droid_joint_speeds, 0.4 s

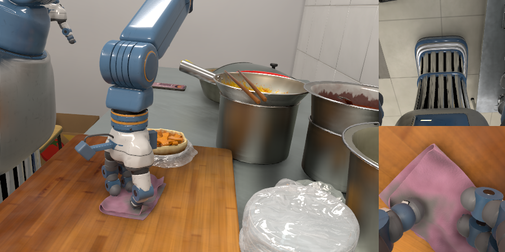R joints 90 62 -61 106 91 59 126, -272 -485 49, -2 -2 -100, 76 64 -3, 31, tips 0 -28 116, 15 26 117, -15 26 117. L joints -39 47 -18 101 -8 42 121, 447 -21 211, 0 0 -100, 0 -100 0, 115, tips 0 72 116, 15 -71 117, -15 -71 117. Torso joints 253. Camera -788 -607 360, 94 5 -34, 8 -99 8

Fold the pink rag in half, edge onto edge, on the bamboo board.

[0.00, 0.00, 0.01, 0.00, 0.03, -0.02, -0.01, 0.60, 0.000, -0.025, 0.001, 0.000, 0.029, 0.002, 0.000, 0.026, -0.001, 0.00, 0.00, 0.00, 0.00, 0.00, 0.00, 0.00, 0.00, 0.000, 0.000, 0.000, 0.000, 0.000, 0.000, 0.000, 0.000, 0.000, 0.000]
